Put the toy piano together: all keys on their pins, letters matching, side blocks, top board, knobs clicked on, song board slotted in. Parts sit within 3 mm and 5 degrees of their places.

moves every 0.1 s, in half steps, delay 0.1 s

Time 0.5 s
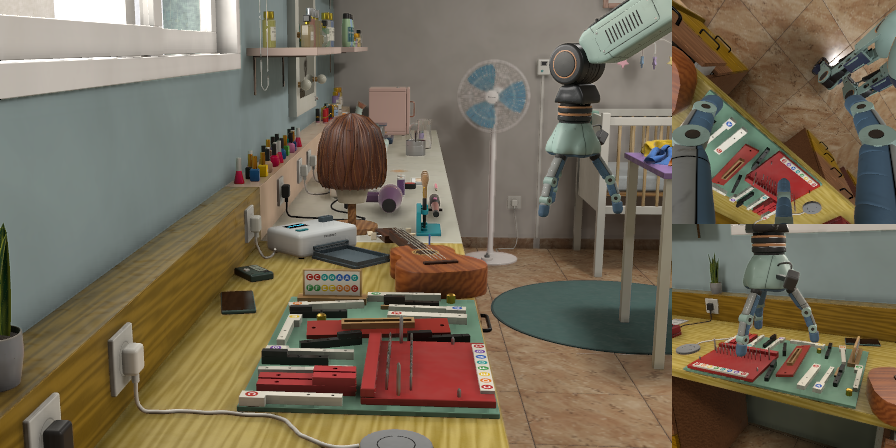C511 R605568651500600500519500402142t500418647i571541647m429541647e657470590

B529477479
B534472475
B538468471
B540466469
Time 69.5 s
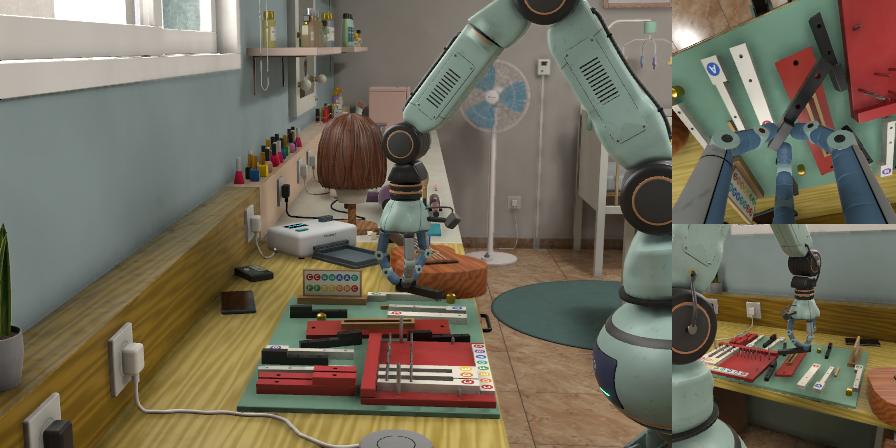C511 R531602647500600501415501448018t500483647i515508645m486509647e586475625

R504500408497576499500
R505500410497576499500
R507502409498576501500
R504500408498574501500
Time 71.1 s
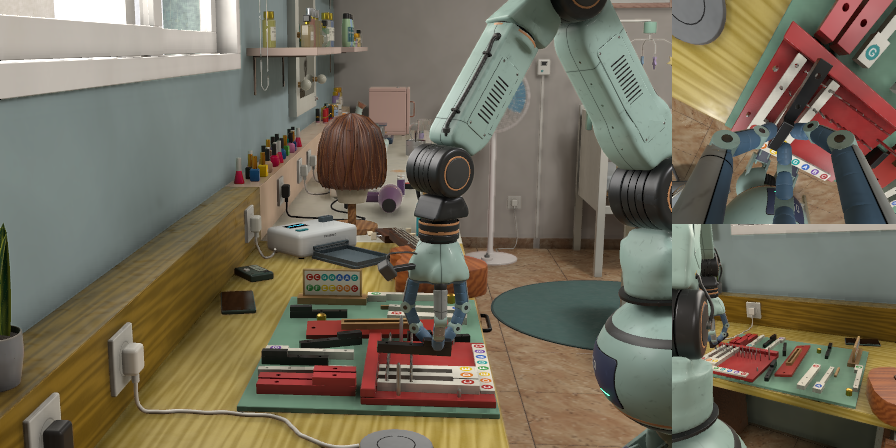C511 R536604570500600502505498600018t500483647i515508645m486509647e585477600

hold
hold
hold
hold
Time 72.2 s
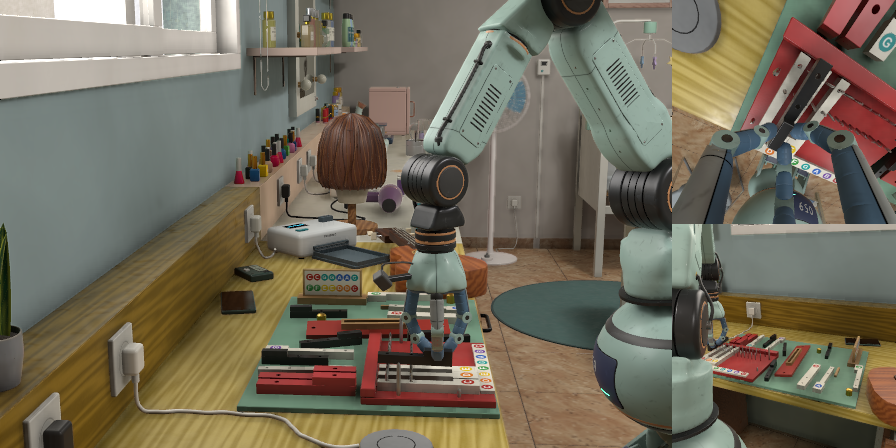C511 R536607569505600499512501599018t500483647i515508645m486509647e582479599

R500508500
R500508500
R500508500
R500508500
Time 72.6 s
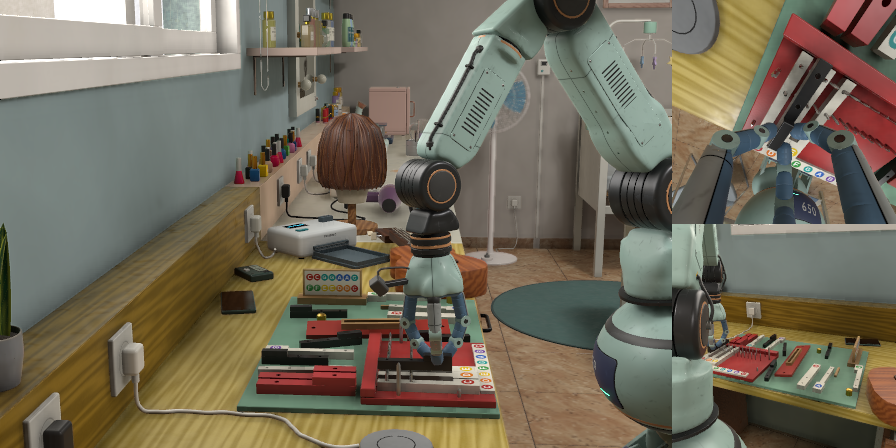C511 R536609569507600497513502599018t500483647i515508645m486509647e580480599

R500510500
R500512500
R500512500
R500514500
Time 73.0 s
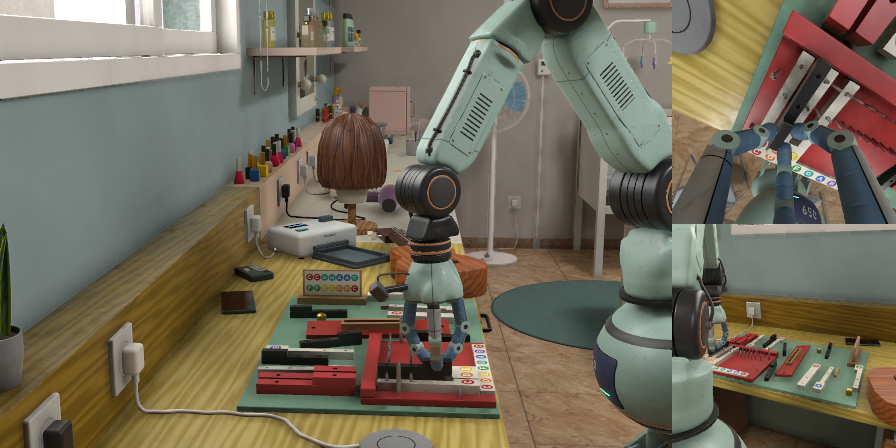C511 R536611569507600497513502599018t500483647i515508645m486509647e579481598

R500514500
R500514500
hold
hold
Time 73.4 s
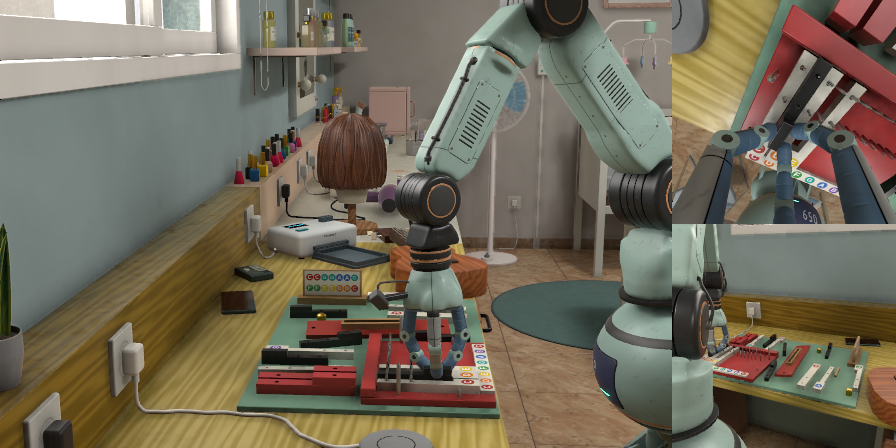C511 R536614569507600497513502599018t500483647i515508645m486509647e577482598

R500500500
hold
Rt500501500i500500501m499500500
Rt500501500m499500500
Rt500499500i501500500m499500500
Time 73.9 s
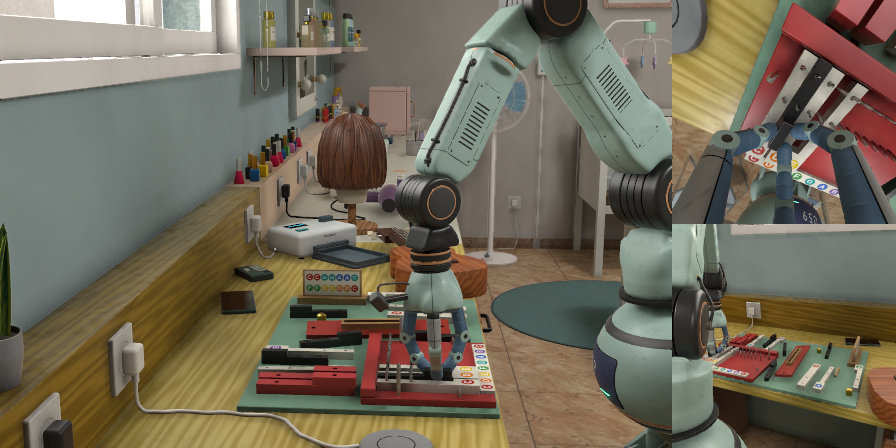C511 R536614569507600497513502599019t500482647i515508646m486509647e577482598

Rt500497499i503501499m497501500
Rt500496499i505502499m496502500
Ri504502500
Rt500498500i502501501m497502500
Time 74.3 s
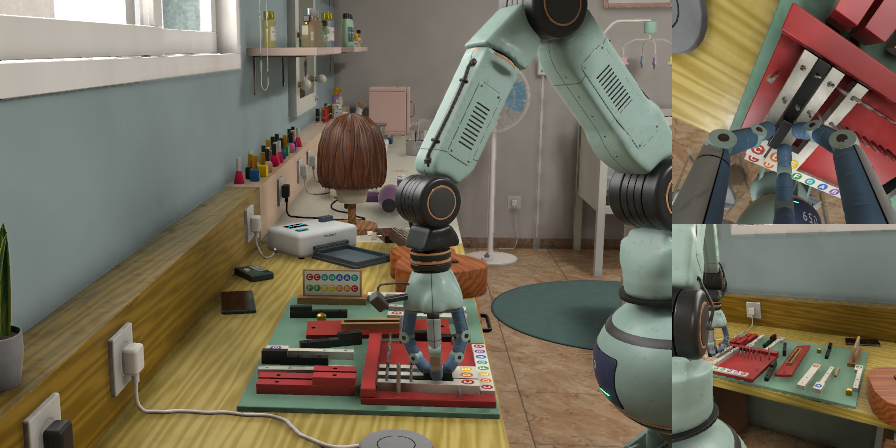C511 R536614569507600497513502599024t500479646i517510645m483510647e577482598

Rm498501500
hold
Ri501501500
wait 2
R499484503t500498500i501501500m499500499
R499466507
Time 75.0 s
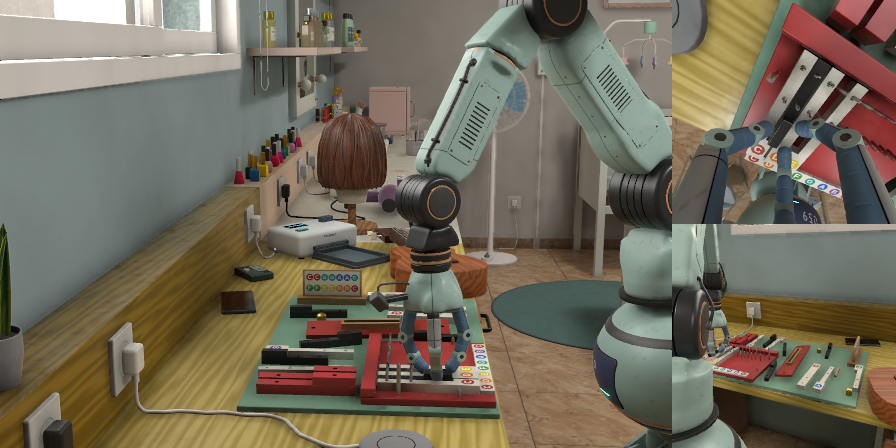C511 R536614569507600497513502599030t500477646i520512646m480512647e577482598

R500446531502500499500t500499500m499500500
R501438558504500500500
R501456585507498501500
R501484606509498500500
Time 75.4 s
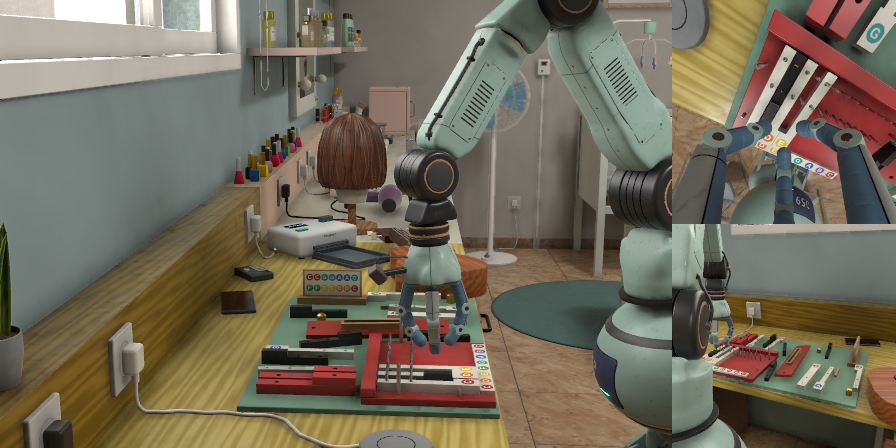C511 R535604576507600498513501599032t500476646i521512646m479512646e584477603

R500498617509500500500
R501502619510500502500
R501500619510498502500
R501500619512498501500
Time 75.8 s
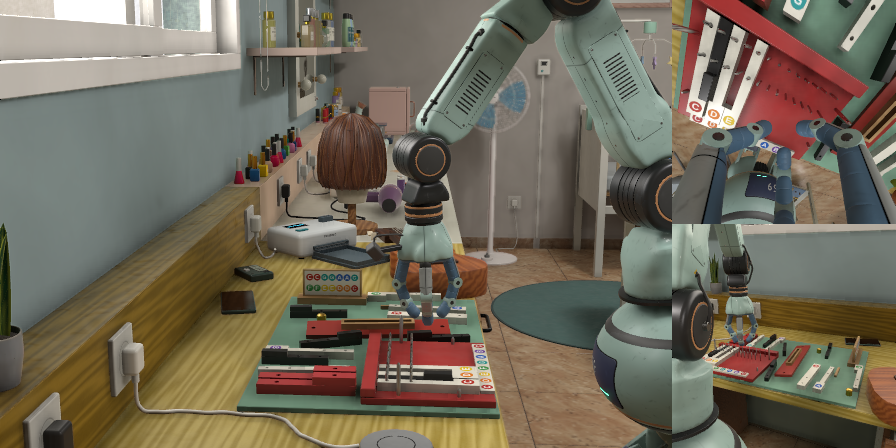C511 R535602600506600504512496599032t500476646i521512646m479512647e588474611

R499500620512500501500
R501502619512500501500
R500502617510498502500
R501500619510498502500
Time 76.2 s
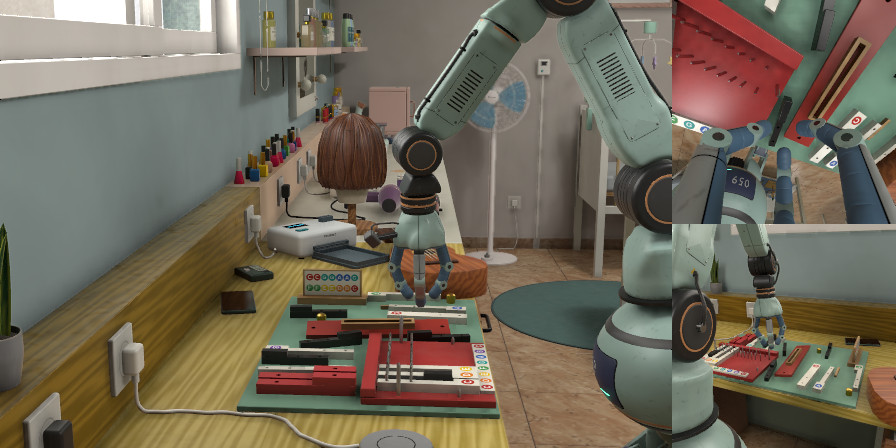C511 R535602626505599510512489599032t500476646i521512646m479512647e589473617

R500500622512498501500
R498500618512498501500
R499500620512500501500
R500500622510500502500
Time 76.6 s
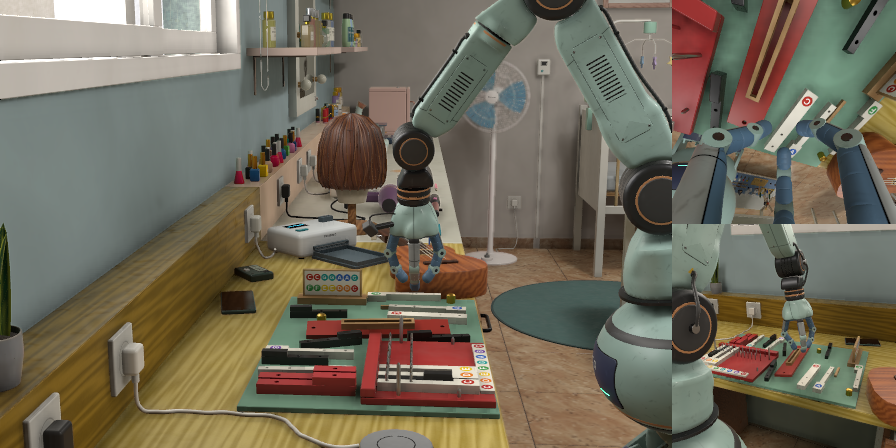C511 R535602652504599517510483598032t500476646i521512646m479512647e588474624

R501502619510498502500
R500504617512498501500
R500512608512500501500
R498522596510500502500
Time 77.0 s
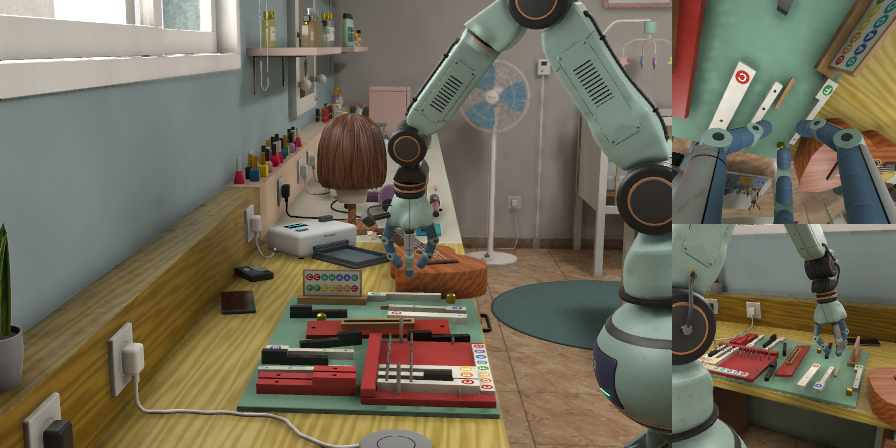C511 R536602679504597523510477597032t500476646i521512646m479512647e585478632

R497528564
R499528532
R499518512503498501500
hold
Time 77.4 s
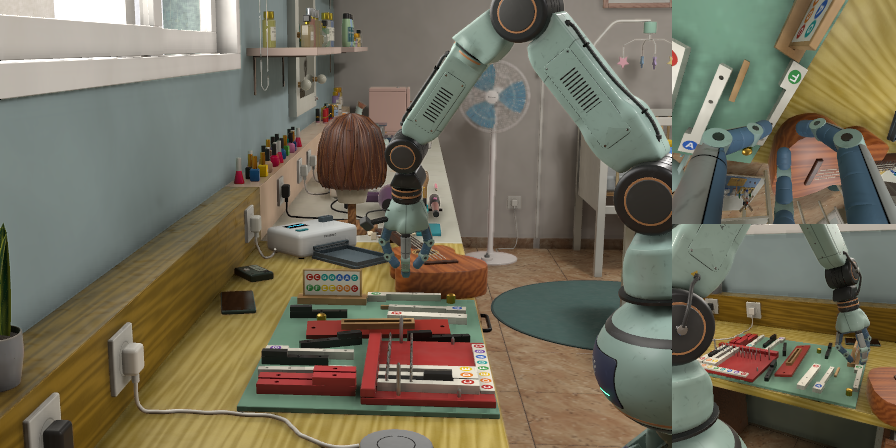C511 R535607693503596526510473596032t500476646i521512646m479512647e580483640

hold
hold
hold
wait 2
R497518499
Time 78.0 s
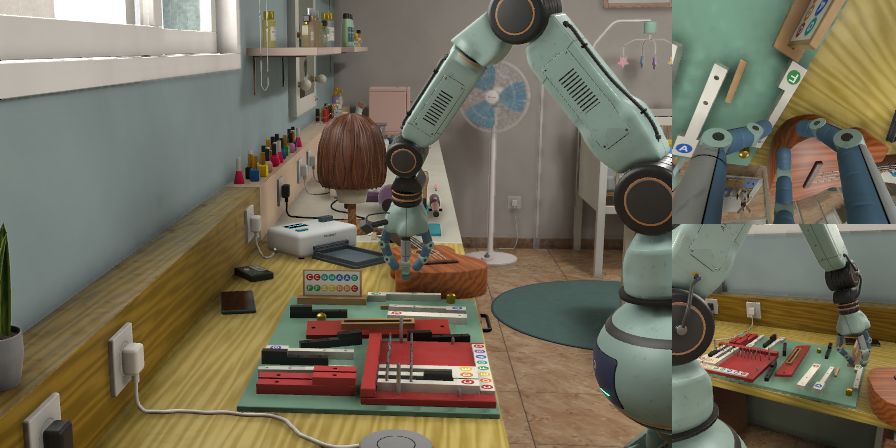C511 R535608694503596527510473596032t500476646i521512646m479512647e580483640

R496538500
R496548500
R497550499500498500500
R497536499
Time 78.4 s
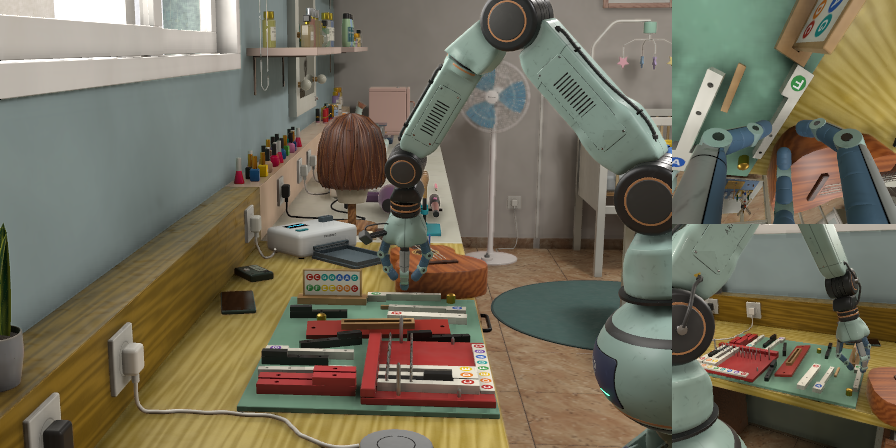C511 R535614694503596527510473596032t500476646i521512646m479512647e576486642

R500516500
R501506497
R499502494
R499500485
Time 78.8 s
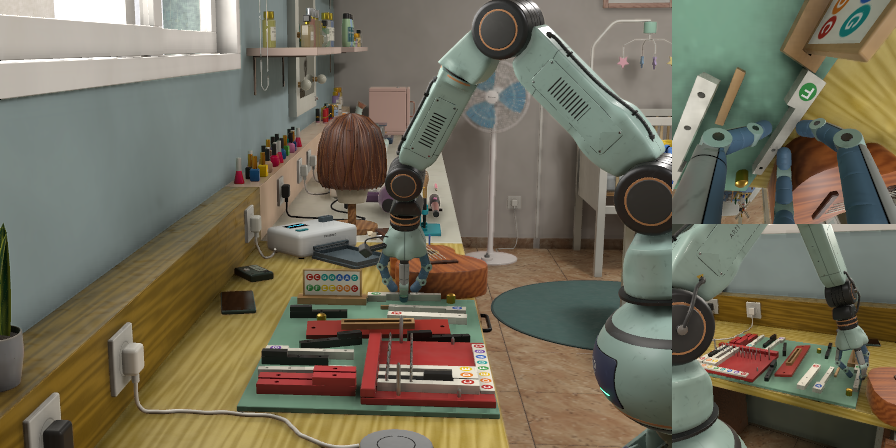C511 R535620693502596527509472596032t500476646i521512646m479512647e574489644

R497500477
R496500475
R497500477
R500500482
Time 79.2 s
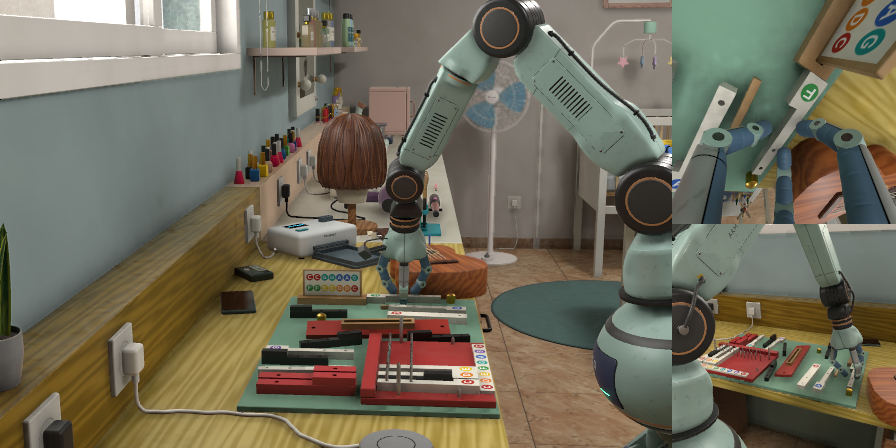C511 R534620689502596528509472596033t500476646i521513646m479512647e574488642

R500500491
Ri501499501
hold
hold
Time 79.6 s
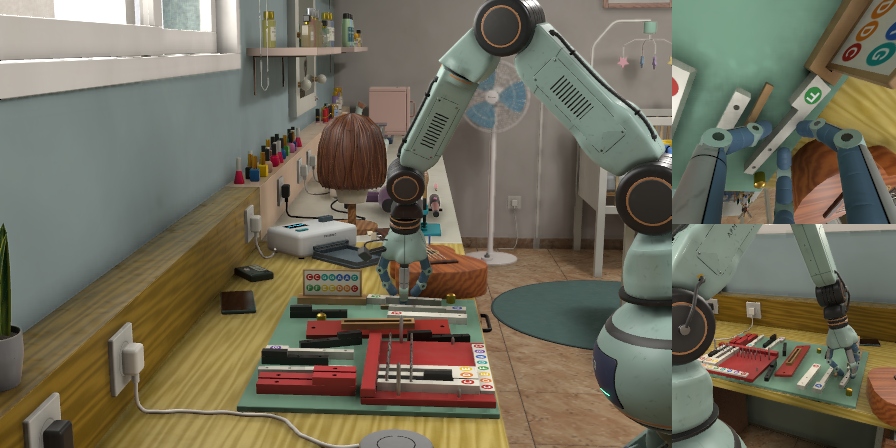C511 R534620687502596528509472596032t500476646i521513646m479512647e574488641

R498486501498500501500t500499500i502499500m499500500
R497472504491500500500
R495470507482500500500i501500500
R492478511474500502500i500501500
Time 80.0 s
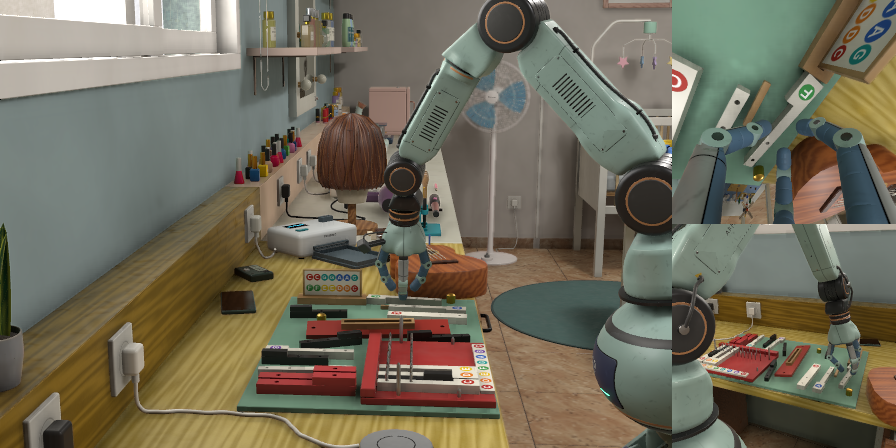C511 R533616687502597523509477597034t500475646i522512647m478512647e575486640

R489488514471500504500
R490498512472500503500
R493502508479500502500
R496504505
